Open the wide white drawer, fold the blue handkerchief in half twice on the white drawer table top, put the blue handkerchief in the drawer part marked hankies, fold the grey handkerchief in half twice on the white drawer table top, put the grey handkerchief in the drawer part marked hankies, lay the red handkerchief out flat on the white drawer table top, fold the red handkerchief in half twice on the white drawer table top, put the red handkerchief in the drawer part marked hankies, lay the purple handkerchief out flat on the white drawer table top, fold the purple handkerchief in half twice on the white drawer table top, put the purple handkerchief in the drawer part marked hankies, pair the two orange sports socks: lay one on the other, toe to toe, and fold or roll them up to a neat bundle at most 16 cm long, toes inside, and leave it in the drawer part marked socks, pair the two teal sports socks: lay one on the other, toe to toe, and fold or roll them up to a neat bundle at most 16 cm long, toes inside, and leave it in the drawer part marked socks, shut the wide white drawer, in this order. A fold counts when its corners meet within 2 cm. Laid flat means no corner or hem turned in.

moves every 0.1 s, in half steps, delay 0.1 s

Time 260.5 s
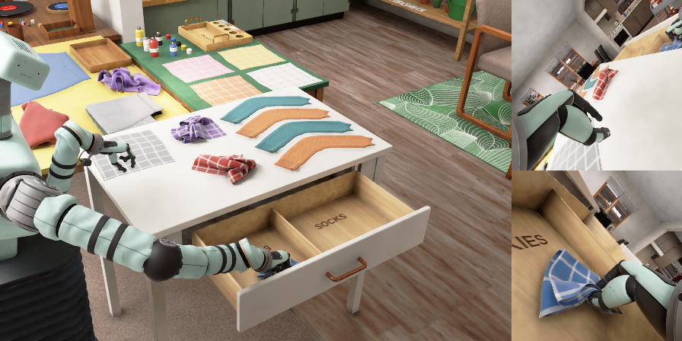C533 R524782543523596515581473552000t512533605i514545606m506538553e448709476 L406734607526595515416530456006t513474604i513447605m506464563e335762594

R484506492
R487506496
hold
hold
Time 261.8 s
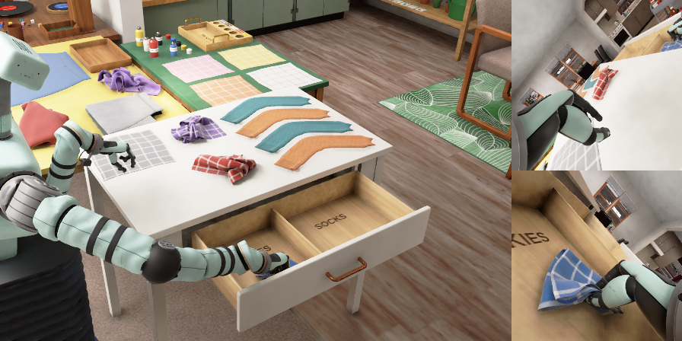C533 R523783542523596515581473552000t512533605i514545606m506538553e447710475 L406734607526595515416530456006t513474604i513447605m506464563e335762594

R486502502t502518493i504480491
R485502504t501509496i502490496m500500502
R485502504t501490500i500510500m500499506
R485502504t500477500i499521500m500500507
Rt500475500i499525499
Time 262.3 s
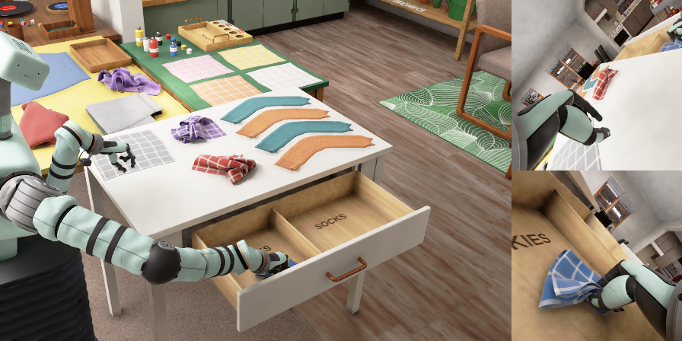C533 R522783543523596514581473552000t513532604i514546606m506537555e447710474 L406734607526595515416530456006t513474604i513447605m506464563e335762594

R487502500t500483499i499518499m499500504
R486500497t500493499i500508499
R487500496i500502500m500499502
R487500496
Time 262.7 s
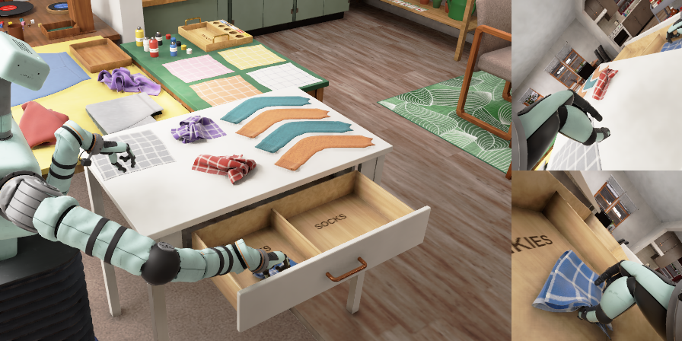C533 R521782543523596515581473552031t513509604i513570605m505537562e447710474 L406734607526595515416530456006t513474604i513447605m506464563e335762594

R484500496500500500500
R483500494
R483500494
R483498494
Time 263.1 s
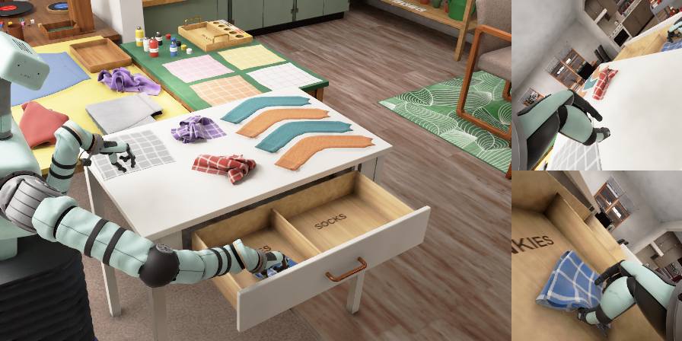C533 R520782542523596515581473552032t513509604i513570605m505536563e446710471 L406734607526595515416530456006t513474604i513447605m506464563e335762594

R481500493
R481500493
R483496494
R483492494
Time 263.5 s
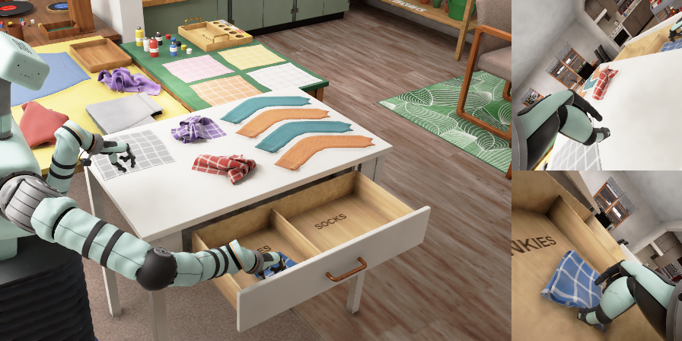C533 R518781541523596515581473552032t513509604i513570605m505536563e445710469 L406734607526595515416530456006t513474604i513447605m506464563e335762594

R483492494
R485490495
R487486496
hold
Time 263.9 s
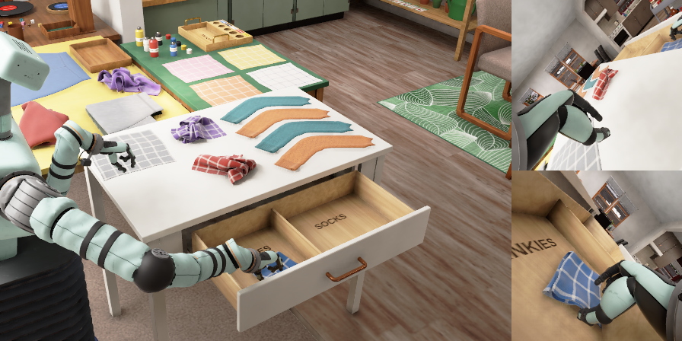C533 R516779540523596515581473552032t513509604i513570605m505536563e445709467 L406734607526595515416530456006t513474604i513447605m506464563e335762594

hold
hold
R485486499499500502500t500504500i500497500
R476470499497500505500t500510500i500492500e516468517
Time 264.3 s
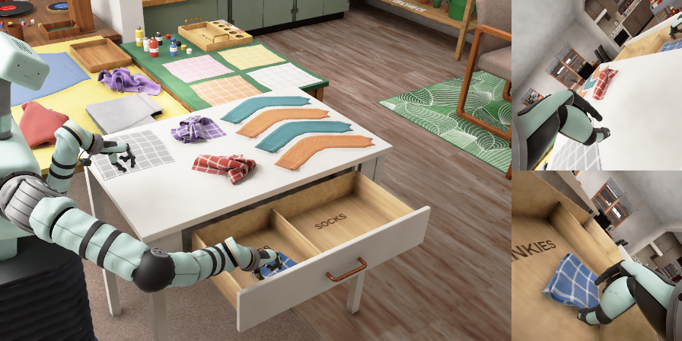C533 R515778540523596515581473552032t513509604i513570605m505536563e445707465 L406734607526595515416530456006t513474604i513447605m506464563e335762594

R471466499496500509500t500513500i500488500
R471468499494500508500t500511500i500488500
R473466500494500508500t500501500i500497500 L496498498499500497500
R474468498496500509500t501506499i501493498m500500498 L495498497
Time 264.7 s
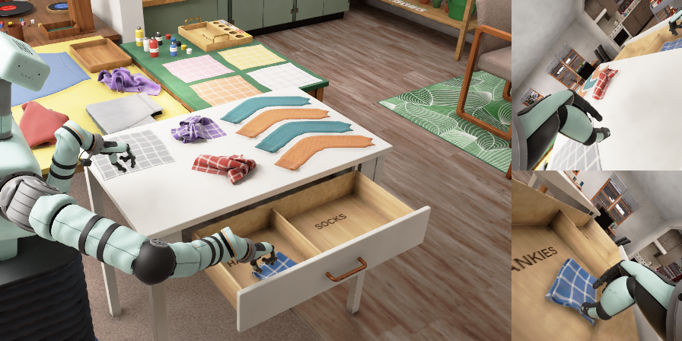C533 R511771540519598512582478553015t513520604i513559605m505536562e446699464 L406734607526595515415530456006t513474604i513447605m506464563e336763594

R480482499t500502500i500497500m500501500
hold
Rt500501500i500499500m500500501
Rt500508498i501492497m500500498
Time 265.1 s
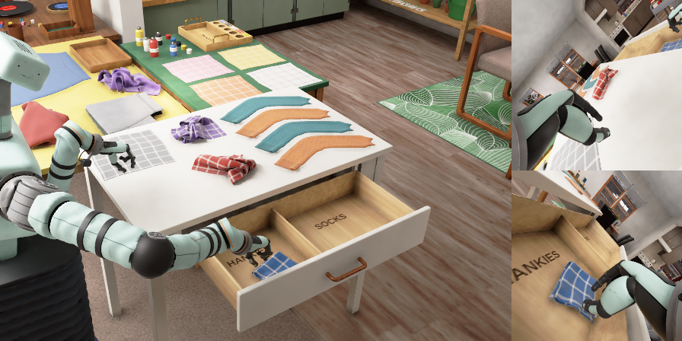C533 R508767540515598510583482553010t513523604i513555605m506537562e446694463 L406734606527595514416530456006t513474604i513447605m506464563e335763594

R494498499t500501500i500499500m500499500 L496496500
R496488500t500504499i500495499m500500499e504512520 L494486499e505484538
R496472500t501507498i501492498m500500497e497510519 L492470498502500496500e502466546
R493456501501500498500t500498501i499504501m500500501e494500517 L492454498e500452531
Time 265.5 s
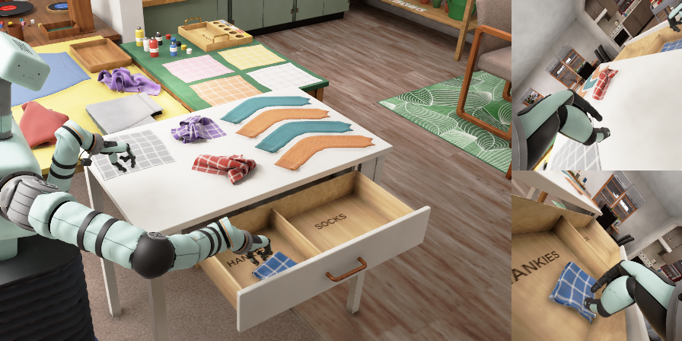C533 R508765540515598510583482553005t513526603i513551604m506536562e446694462 L406733606527595514416530456006t513474604i513447605m506464563e336762596

R492448498e491494518 L493446496e505446516
R492448498t499494502m500500502e494490521 L496448498e505444516
R494456499m500500501e496488527 L499458497e501446530
R496466500e496490530 L500466500e495446547
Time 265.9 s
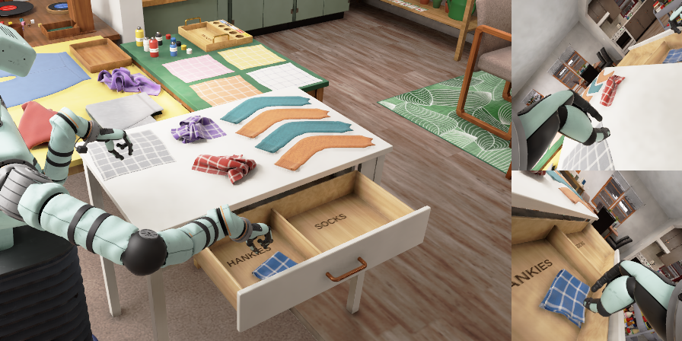C533 R508754540516598510582481553007t513525604i513554605m506536562e442690461 L405721606529595515416532456006t513474604i513447605m506464563e335751597

R496464500e495490529 L499464502e496444558
R493464501e496490530 L497464501e496440565
R494466499e496492531 L496466498e496438572
R494470499e495496533 L496470498e493434577
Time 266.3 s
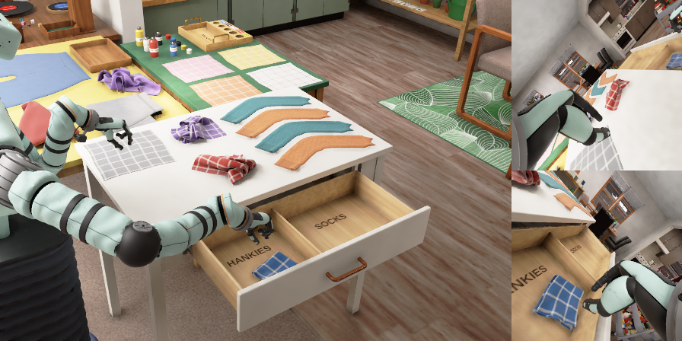C533 R508746540515598510582482554009t513524605i513554605m506536563e439685461 L405713606528595515416532456006t513474604i513447605m506464563e333740605

R494482499499500502500e493504537 L496482498499500502500e487440567
R494498499e498516535 L498496499
Re503518530
hold
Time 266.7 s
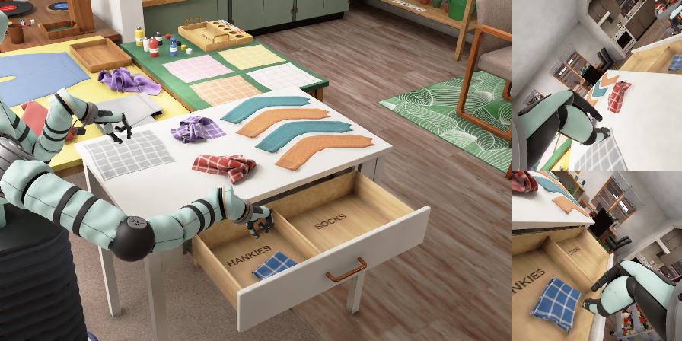C533 R508741540514598510583483554009t513524605i513554605m506536563e437684463 L405709606527595515416531455006t513474604i513447605m506464563e330730615

L496498498
hold
R487494498501500498500 L494500499500502500500t500502500i499499500
R469486496503496495500 L491508500500506496500
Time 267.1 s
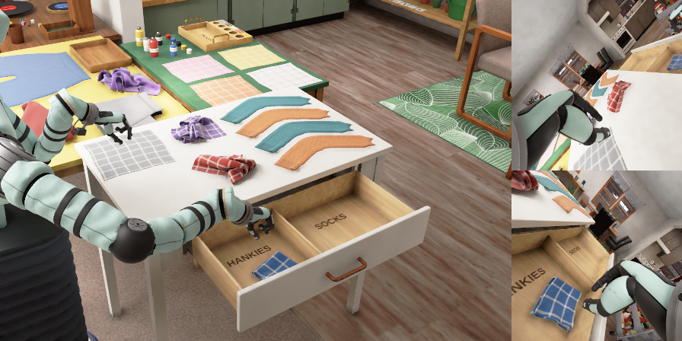C533 R508742540514598510583483554009t513524605i513554605m506536563e437685463 L406709607527595515416531455006t513474604i513447605m506464563e330730614

R446476496506490492500 L487516503502510492500
R423468497510486489500 L484522505503514490500i500499500
R409466499511484487500 L483528507503518490500
R405468502512482486500 L482528504504520488500
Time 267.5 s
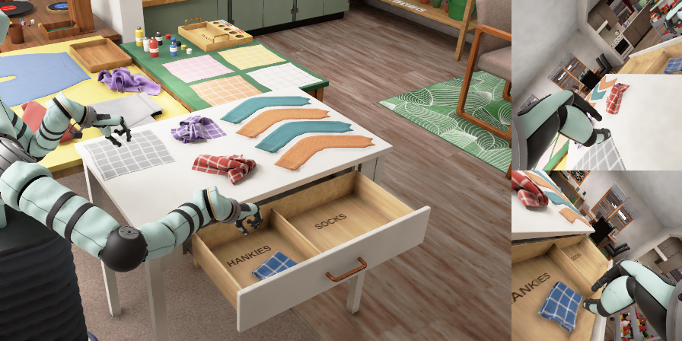C533 R498737539520597515578475558009t513524605i513555605m506536563e433684454 L404712607533594514415535462009t513476604i513446605m506464563e322729623

R406474505513480487500 L484528505504520488500
R409482508513480487500 L487528504504520488500e446462560
R410490511511482487500 L489528504504518488500e453464550
R410498515512482490500 L490528502502516487500
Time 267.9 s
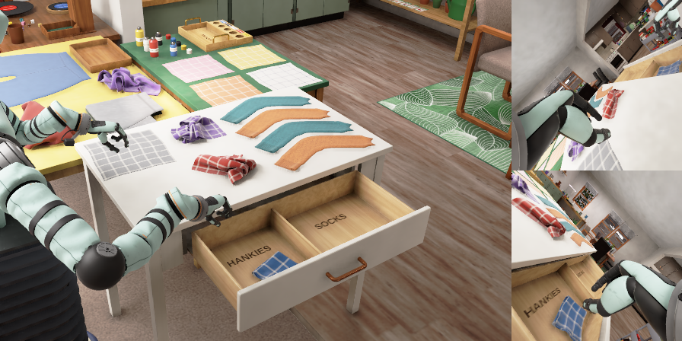C533 R479731541527592527565462565009t513524605i513555605m506536563e425686443 L402718609542590511413544476009t513476604i513445605m506464563e307723636

R412502519513482493500 L490526502501514489500
R412504523513482493500 L490526502501514489500
R412504528511482492500 L491526500501514489500
R412504532510482494500 L491524500501514489500
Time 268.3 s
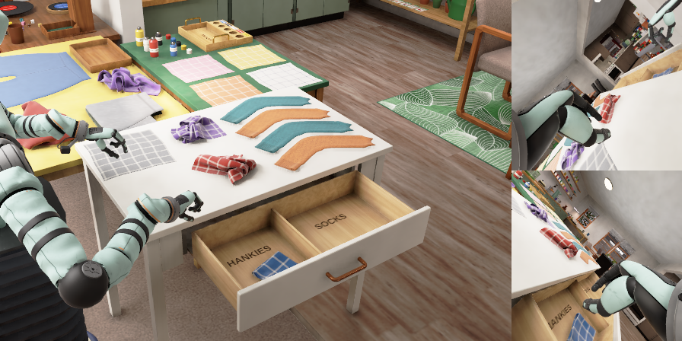C533 R460730546530587538554452569009t513524605i513555605m506536563e417694439 L400724609551586508415551486009t513476604i513445605m506464563e296718641

R413506535512482495500 L493524501501514489500
R413508539512482495500e488548530 L493524501499512488500
R415510545512482495500e491548536 L493522501501512489500
R416512548510482494500 L494522499501514489500
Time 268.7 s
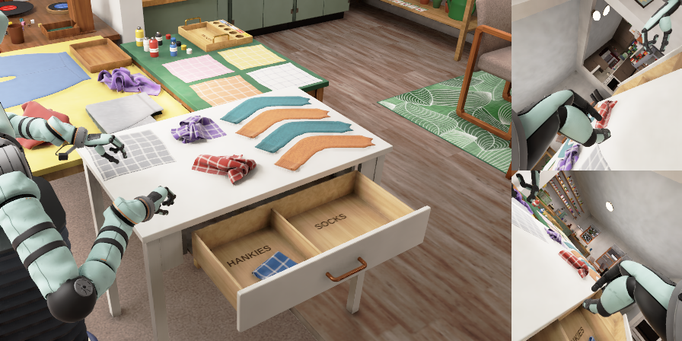C533 R442731554528582549542443571009t513524605i513555605m506536563e410705440 L400728609558581503419558495009t513476604i513445605m506464563e288716642

R421512546510482494500 L494522499500512491500
R439510537509486496500 L496516500499510493500
R459508524506492496500 L496510500500506496500
R479504512 L496506498
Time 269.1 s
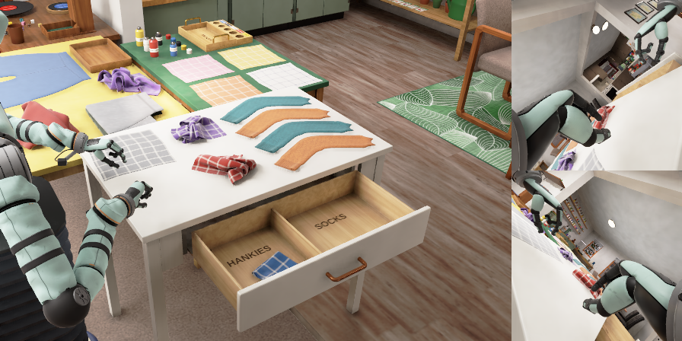C533 R426733564526577558530437571009t513524605i513555605m506536563e404715447 L399732610563577498423563502009t513476604i513445605m506464563e284714641

L497504496501502498500
hold
L498500499500500500500
hold
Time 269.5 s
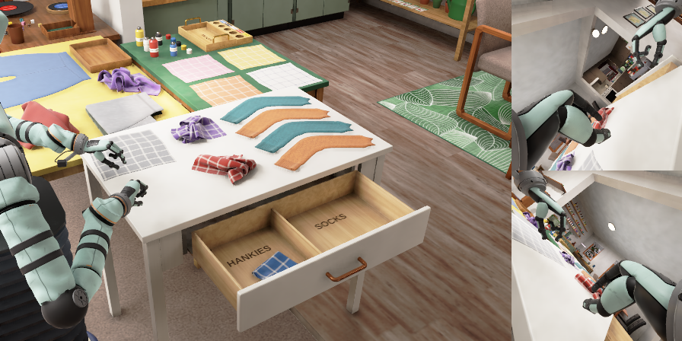C533 R423733566525576559529436571009t513524605i513555605m506536563e403717448 L399733609564577497423564503009t513476604i513445605m506464563e283714641

hold
hold
hold
R497504496 L499502497
R498504495
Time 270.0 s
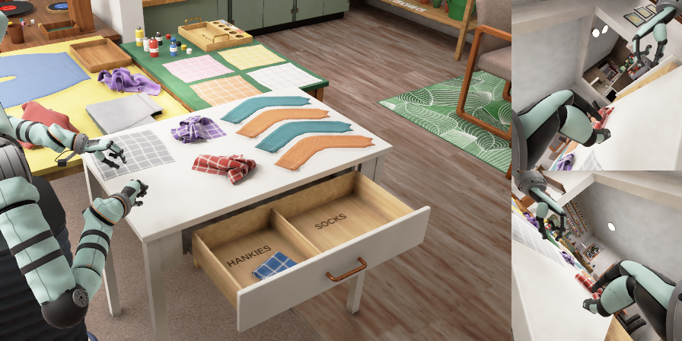C533 R423733566525576559529436571009t513524605i513555605m506536563e403717448 L399733610564577497423564503009t513476604i513445605m506464563e283714641

hold
hold
hold
B500506500
B500519501
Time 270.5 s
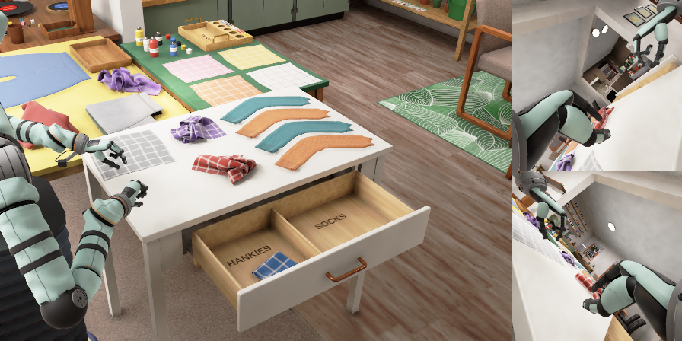C533 R424733566525576559529436571009t513524605i513555605m506536563e403717448 L399733610564577497423564503009t513476604i513445605m506464563e284715641

B500534502
L490504511 B499545502
B499549502
B499544503
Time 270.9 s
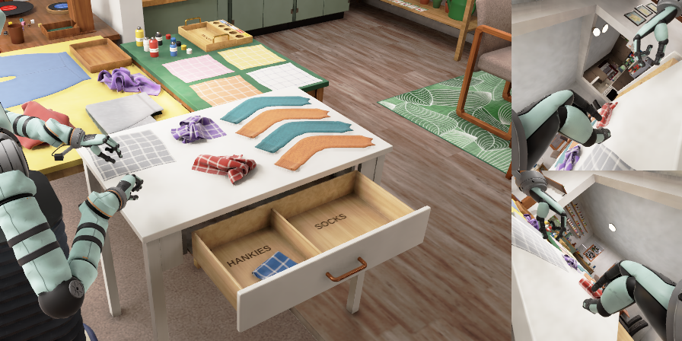C533 R417733577525576560529435571009t513524605i513555605m506536563e396717460 L392733620564577497423564503009t513476604i513445605m506464563e275714652

B500533502
B500517501
hold
B500501500
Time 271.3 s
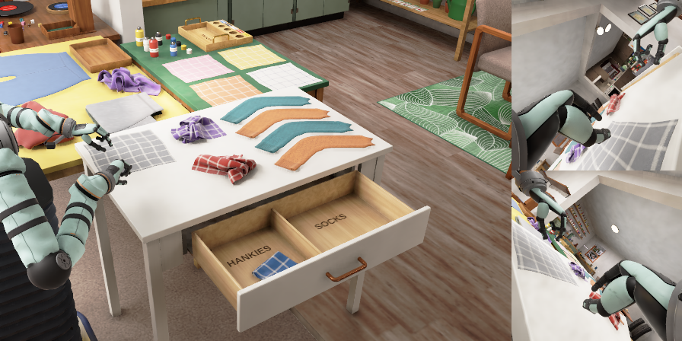C533 R407733591525577559528436571009t513524605i513555605m506536563e388717471 L383733635564576497424565502009t513476604i513445605m506464563e268715664

B500502500
B500503500
B500504500
B500504500
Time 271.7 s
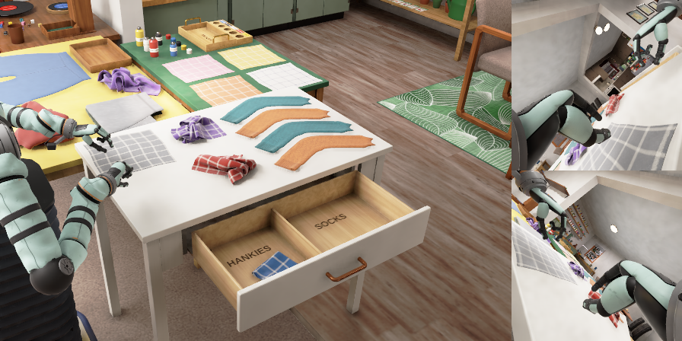C533 R408733590524576560528435571009t513524605i513555605m506536563e388717472 L384733634564577498423564503009t513476604i513445605m506464563e267715664

B500505500
B500506500
B500507501
B500508501
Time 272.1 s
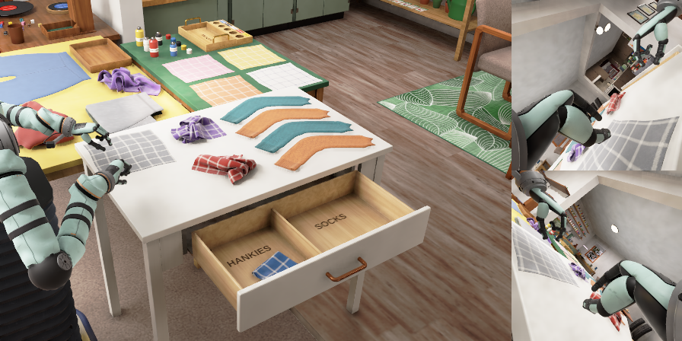C533 R407733592525576560528436571009t513524605i513555605m506536563e387717474 L382733636564577498423564502009t513476604i513445605m506464563e266715666

B500508500
B500509500
B500509501
B500510501
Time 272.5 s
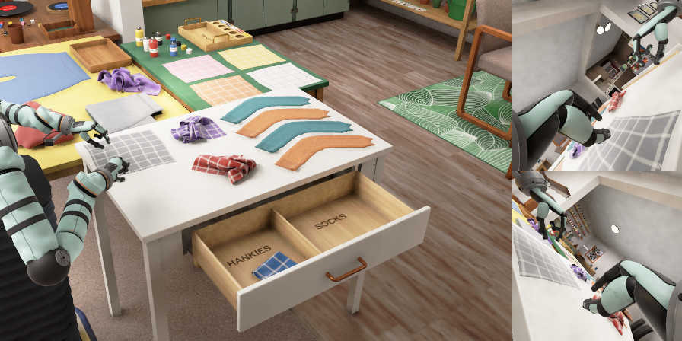C533 R405733596525576560528436571009t513524605i513555605m506536563e385717478 L380733639564577498423564502009t513476604i513445605m506464563e264715669

B500510500
B500510500
B500511501
B500511501
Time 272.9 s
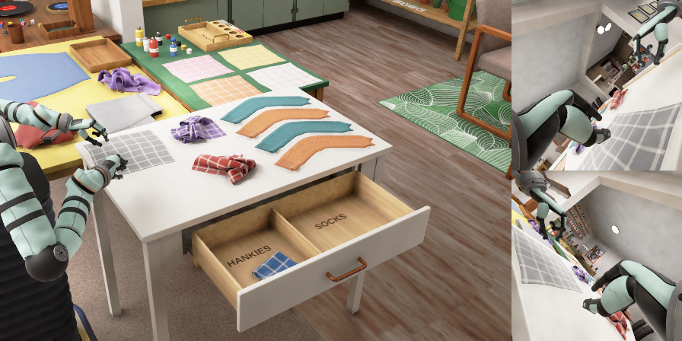C533 R402733600524576560528436571009t513524605i513555605m506536563e383717481 L378733643564577498423564502009t513476604i513445605m506464563e261715673

B499510500
B499510500
B500511501
B500511501
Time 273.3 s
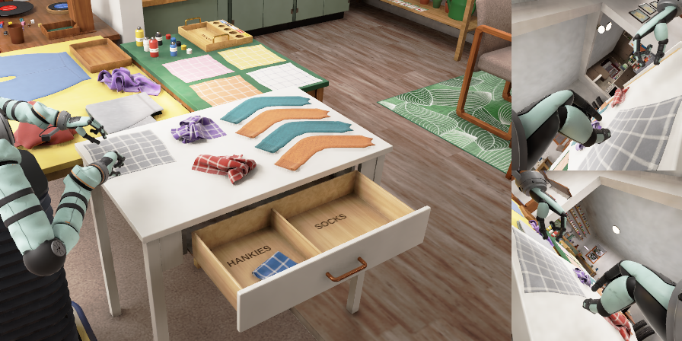C533 R400733604524576560528436571009t513524605i513555605m506536563e380717485 L375733647564577498423564502009t513476604i513445605m506464563e259715677

B500510500
B500509500
B500509501
B500509501
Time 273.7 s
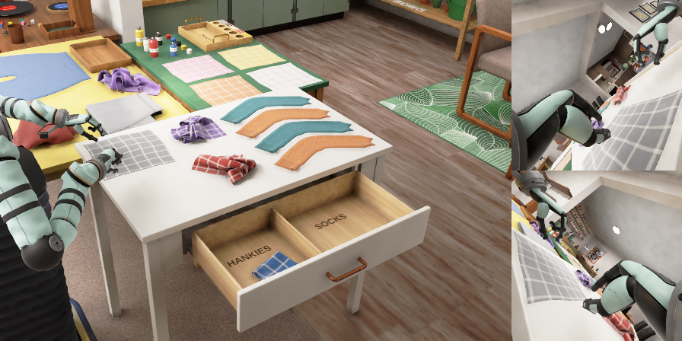C533 R397733608524577560528436571009t513524605i513555605m506536563e378717489 L372733651564577498423564502009t513476604i513445605m506464563e256715681

B500508500
B500507500
B500506500
B500506500
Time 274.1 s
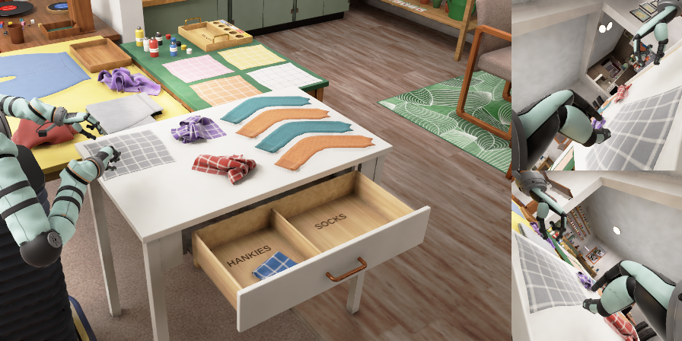C533 R395733611524576560528436571009t513524605i513555605m506536563e376717492 L370733654564577498423564502009t513476604i513445605m506464563e254715683

B500505500
B500504501
B500503501
B500502500
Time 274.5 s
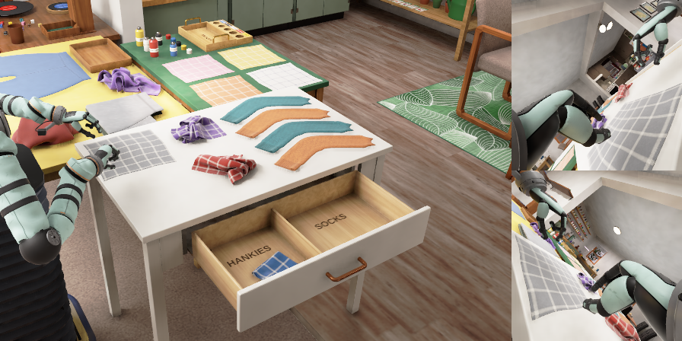C533 R394733613524576560528436571009t513524605i513555605m506536563e375717494 L369733656564577498423564502009t513476604i513445605m506464563e253715685

hold
B500501500
hold
hold
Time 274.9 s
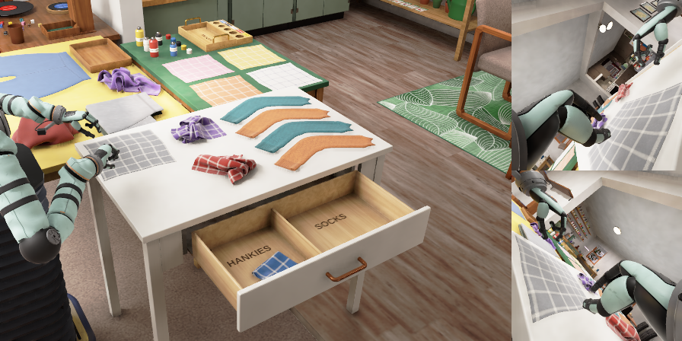C533 R394733613524576560528436571009t513524605i513555605m506536563e375717495 L369733657564577498423564502009t513476604i513445605m506464563e252715686

hold
hold
R499500497 L498500499
hold
hold
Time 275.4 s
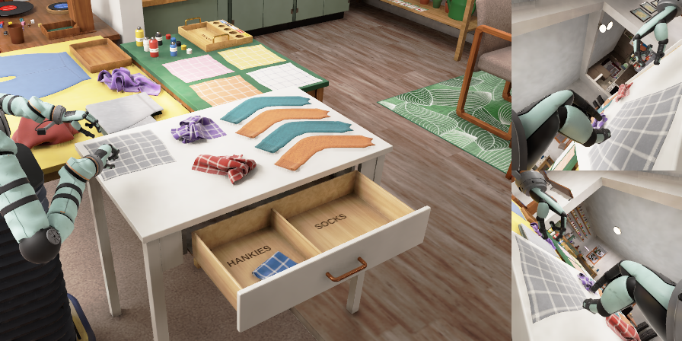C533 R394733613524576560528436571009t513524605i513555605m506536563e375717495 L369733657564577498423564502009t513476604i513445605m506464563e252714686

hold
hold
hold
R496502498
hold
hold
hold
R498500499 L498500499
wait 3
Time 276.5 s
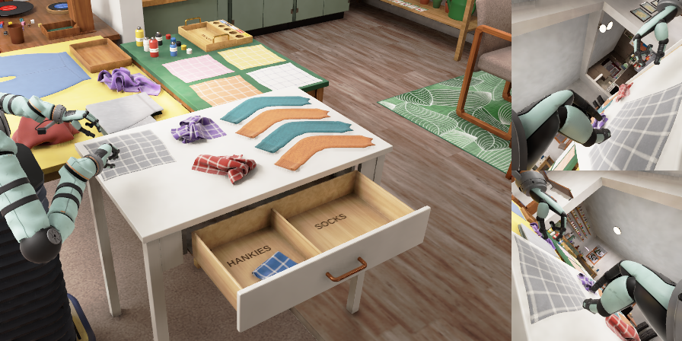C533 R394733613524576560528436571009t513524605i513555605m506536563e375717495 L369733657564577498423564502009t513476604i513445605m506464563e252714686

hold
R487510507500496500500 L488510510
R479520521500492500500 L480520521
R474528530500488500500 L476528530
R471532532500486500500 L474534534
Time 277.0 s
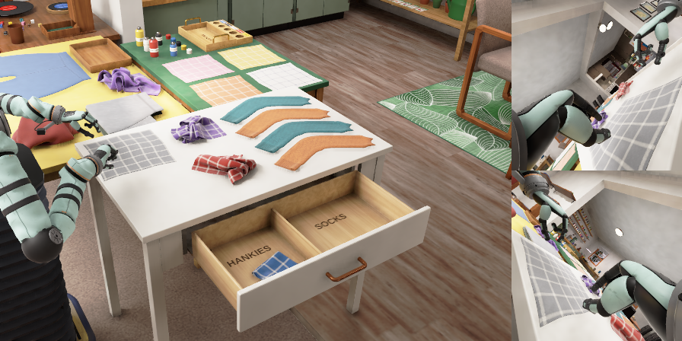C533 R391736617522576561525436572009t513524605i513555605m506536563e375718497 L366735660564577498423564502009t513476604i513445605m506464563e250713686

R474532525500484500500 L477536529500502500500
R482530518500484500500 L482532518
R490530506499490502500 L490530506
R496526500499494502500 L496528500
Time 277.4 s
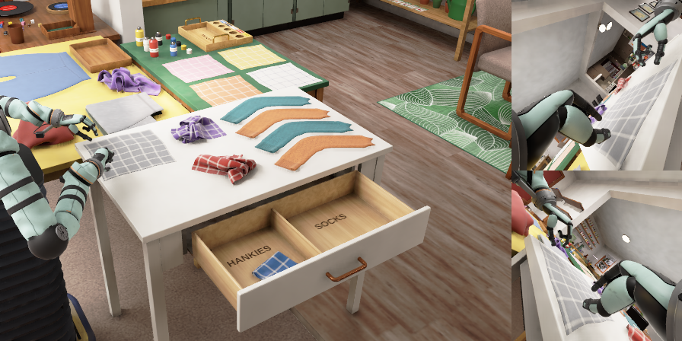C533 R387742622515577563517436575009t513524605i513555605m506536563e377720502 L362742666564577497423564502009t513476604i513445605m506464563e244712684

R497520496 L498520499
R499514497 L498512499
L497506496
L497504496
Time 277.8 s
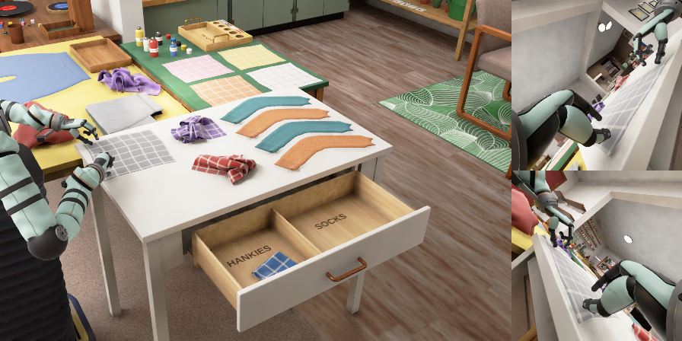C533 R387746622513577563516436575009t513524605i513555605m506536563e376721502 L362746666564577497423564502009t513476604i513445605m506464563e243715681

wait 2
R496502498
hold
R496504498 L496504498501500498500
L496506498
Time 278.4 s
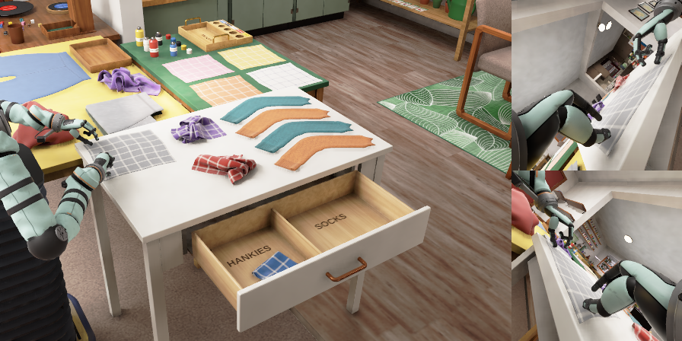C533 R386746622513577563516436575009t513524605i513555605m506536563e376721502 L362746666564577498423564502009t513476604i513445605m506464563e243715681

R499506497
R499506497 L498504499
L498506499
R496504498 L499506497
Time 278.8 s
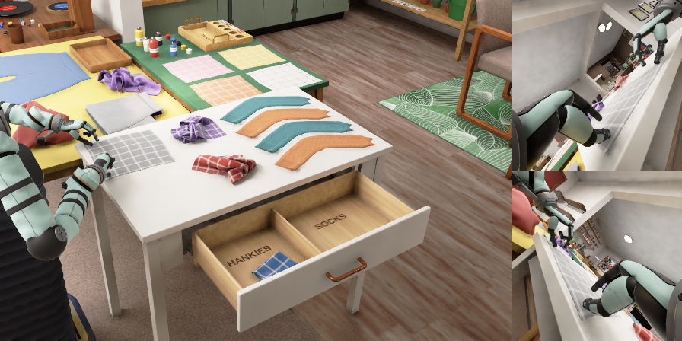C533 R386747622513577563516436575008t513525604i513555605m506536563e376721502 L362747666565576498424565503009t513476604i513445605m506464563e243716680

L497506496
R494504495 L492504494
R490504493t500498500 L485504490
R488504492 L481504488t500503501
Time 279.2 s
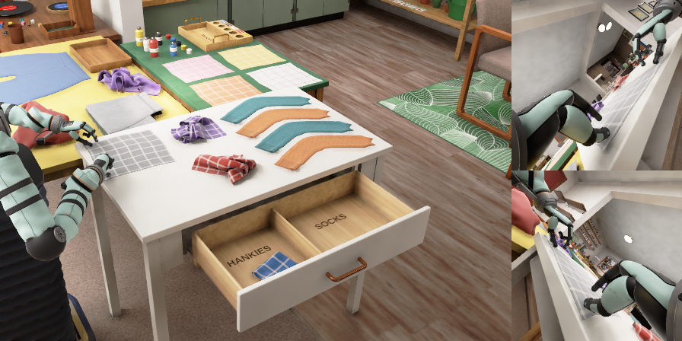C533 R386747622513577563516436575007t512526604i513555605m506536563e375722502 L361747665565576498424565503006t513474604i513445605m506464563e242716679

R487504491t500496501 L481504488t500504501
R487504491t501496501 L482504487t500505501
R487504491t501495501 L482504487t500506501
R488504492 L481504488
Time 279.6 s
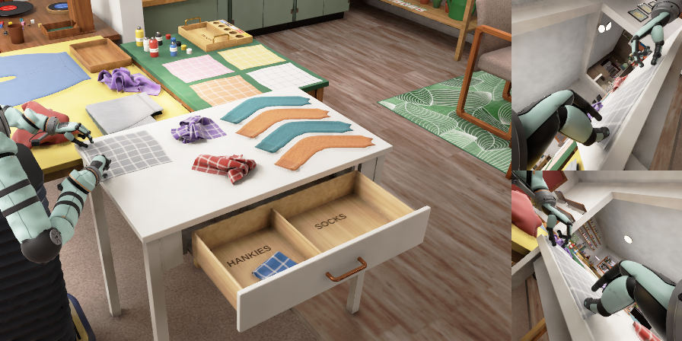C533 R384747620514577563516436575006t512526604i513555605m506536563e373722501 L358748663565576498424565503006t513473604i513445605m506464563e239716677

R487504494t501494501 L481506488t500507501
R486506493 L482506487
R487506491t501493501 L484506487t501508502
Rt501492502 L488504492t501509502
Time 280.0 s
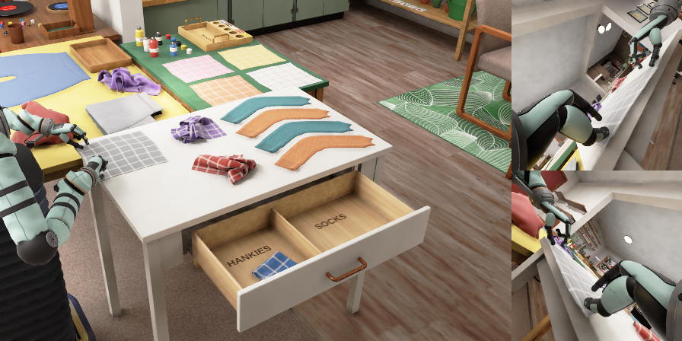C533 R381747619514577563516436575006t513527604i513555605m506536563e371722499 L355748661565576498424565503006t512473603i513445605m506464563e236716674

Lt501510502
R498504499t500491502 Lt501510502
Lt500511502
R498504499t500488502i500502500 L498504499t500513502i500498500
R498492499t500487502 L496494498t500514502
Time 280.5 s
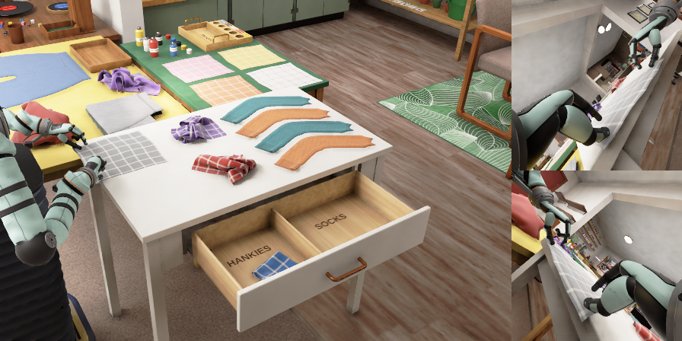C533 R381747619514577563516436575007t513526604i513555605m506536563e370722499 L354747660565576498424565503006t513474604i513445605m506464563e235716673

R497480496 L496482498t500515501
R496478496503500499500t500490500 L494478499
R496480491505500498500t500501499 L487478498501502498500t500502500
R490488475508498497500t500506499 L470486496501502494500t500493499
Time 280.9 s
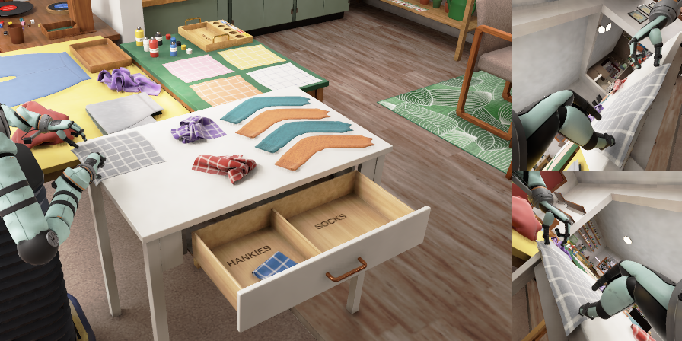C533 R381743618514576563516435574020t513514606i513556605m506536563e372721498 L353743661564576498424565503021t513487605i513444605m506464563e234714675

R485496459510498498500t500507499 L455494496499500488500t500491499
R481502453512498499500 L450500497499500488500
R482506455513496497500t500503500 L450506497499500488500
R486518462513496497500 L458520499500500487500
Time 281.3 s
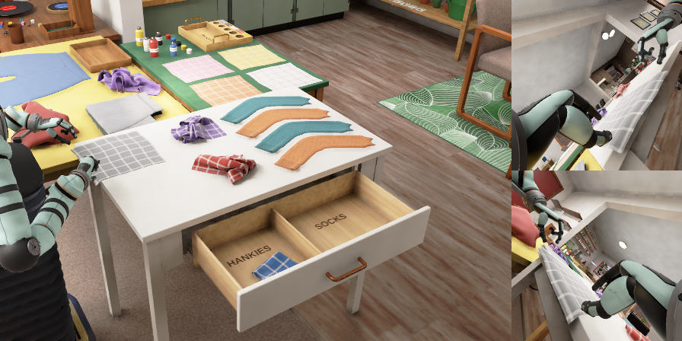C533 R378742610514571569514430570013t513521605i513556605m506536563e364720490 L344742660570572497428570503013t513479604i513444605m506464563e225712667

R491530469513496497500 L466530501500502487500
R494532477510496498500 L474530503499502488500
R494526486507498499500 L483526503499502493500
R496514491 L491516500
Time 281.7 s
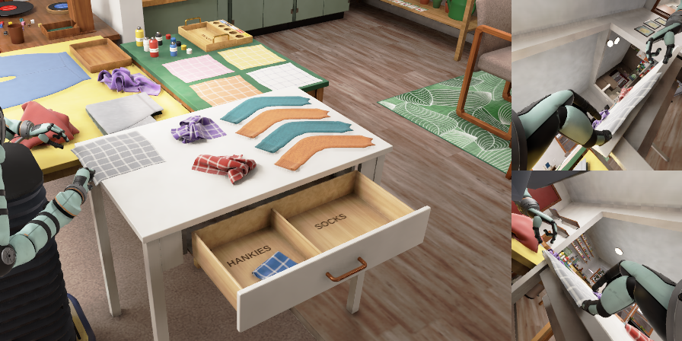C533 R376747604512565575510424564012t513522605i513556605m506536563e351721486 L338747661576565496435576503013t513479604i513444605m506464563e220714653

hold
hold
R499508502t500498500i500503500 L504506497t500503500i500496500
R502512505t500494500i500506500 L508512497t500505500i500494500
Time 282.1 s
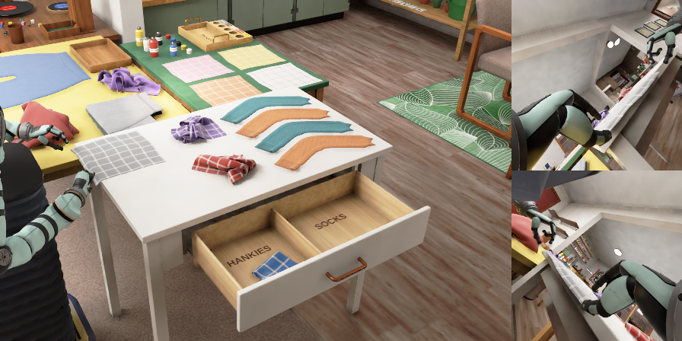C533 R376748604512564576511423563012t513522605i513556605m506536563e348721486 L338748661576565495435576504013t513479604i513443605m506464563e220715651

R504516509 L510516498501498498500
R504516513 L514518498
R504516515500498500500 L517514497
R504512515 L517510497
